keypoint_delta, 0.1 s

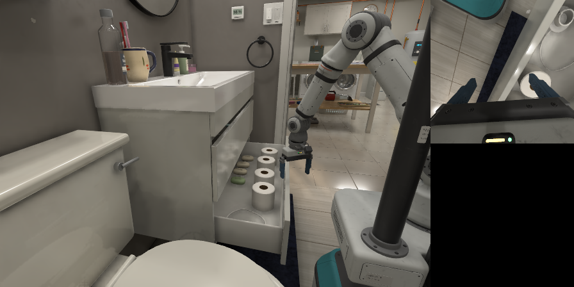R 337 477 891, 3 100 0, -97 3 -23, 110. Camera 969, -1 35 94, 100 2 0

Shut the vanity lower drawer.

R532501500505497475499500522
